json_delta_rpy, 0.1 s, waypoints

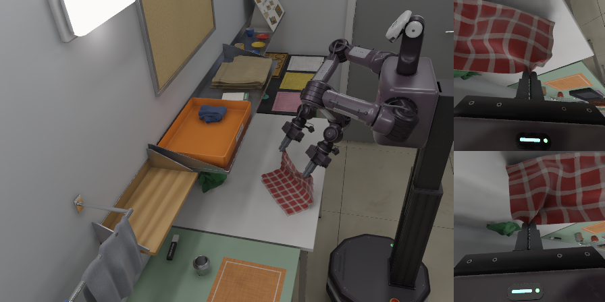R 529 -57 167, 47 40 -79, -64 77 0, 2. L 393 112 166, 47 40 -79, -64 77 1, 2. Base. Camera 258 1483 1324, 27 -76 -59, -96 -28 -8

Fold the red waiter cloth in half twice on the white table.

{"right": {"position": {"x": 9.0, "y": 7.4, "z": 33.3}, "rotation": {"roll": -0.3, "pitch": 0.3, "yaw": 0.1}, "grip": 0.00}, "left": {"position": {"x": 9.2, "y": 6.9, "z": 33.4}, "rotation": {"roll": 0.0, "pitch": 0.0, "yaw": 0.1}, "grip": 0.01}, "base": {"forward": 0.8, "left": 0.0, "turn_left": 0.0}}
